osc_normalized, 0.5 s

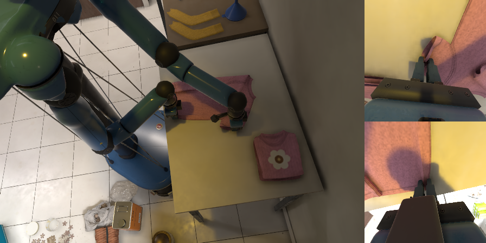R 297 -45 14, 0 0 -100, 5 -100 0, 11. L 569 -111 15, 0 0 -100, -5 100 0, 12. Base. Camera 512 -594 1108, -15 42 -89, 99 4 -14

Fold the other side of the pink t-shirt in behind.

[0.003, 0.019, 0.001, 0.013, -0.004, -0.001, 0.85, -0.004, 0.028, 0.000, -0.005, 0.002, 0.002, 0.80, 0.000, 0.000, 0.000]
